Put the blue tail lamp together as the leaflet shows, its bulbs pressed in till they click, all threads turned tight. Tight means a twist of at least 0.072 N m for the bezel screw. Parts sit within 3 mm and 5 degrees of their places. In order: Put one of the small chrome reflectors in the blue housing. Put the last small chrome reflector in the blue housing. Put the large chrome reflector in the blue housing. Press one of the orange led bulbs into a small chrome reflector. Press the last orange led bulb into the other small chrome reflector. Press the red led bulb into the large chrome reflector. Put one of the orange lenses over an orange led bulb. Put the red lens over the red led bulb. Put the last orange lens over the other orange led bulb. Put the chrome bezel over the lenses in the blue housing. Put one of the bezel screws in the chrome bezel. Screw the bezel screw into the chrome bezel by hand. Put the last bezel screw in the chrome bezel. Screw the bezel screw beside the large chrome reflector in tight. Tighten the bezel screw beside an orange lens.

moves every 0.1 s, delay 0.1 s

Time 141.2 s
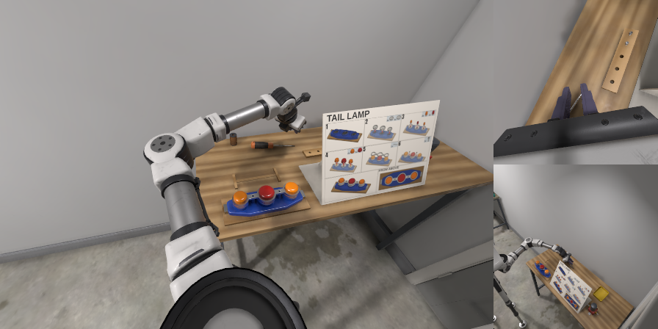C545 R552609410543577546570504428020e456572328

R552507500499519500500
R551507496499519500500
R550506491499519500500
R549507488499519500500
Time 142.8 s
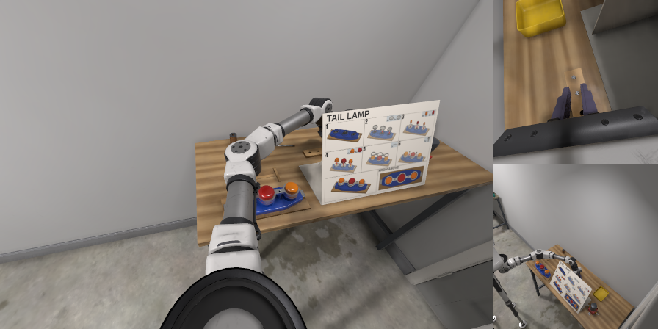C545 R599623403561579510517500401020e497584337

R501508500
R500503500
hold
R500499500500500500480
hold
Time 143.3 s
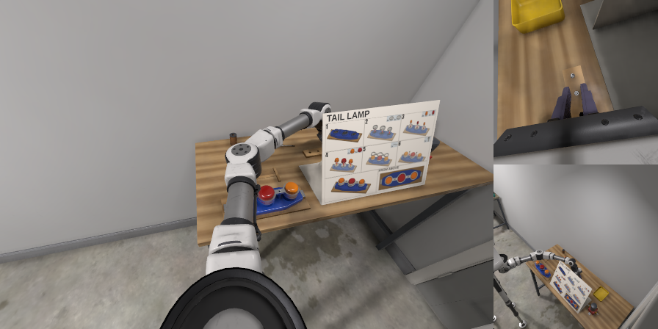C545 R599627403561579510517500401020e497586337

R500500500
hold
hold
hold
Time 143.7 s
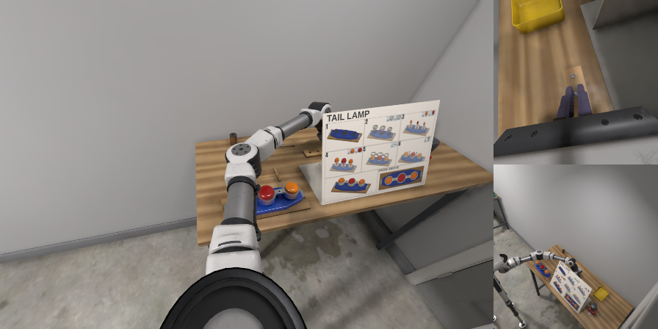C545 R599627403561579510517500401008e497586337

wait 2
R500490500
R497480499
R480479495500498500500
R462485492500497500500
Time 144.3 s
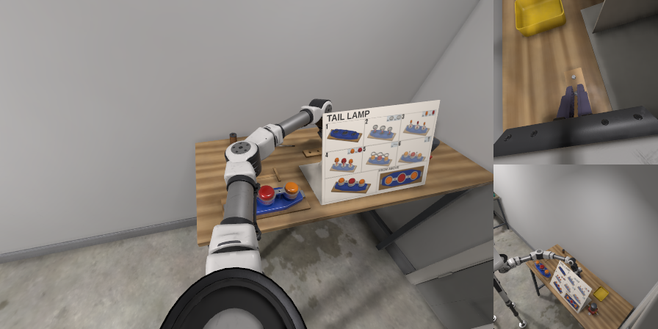C545 R599623403561579510517500401008e496584337

R451492490500497499500
R448496488499497500500
R448499486499497500500
R448498483499497500500
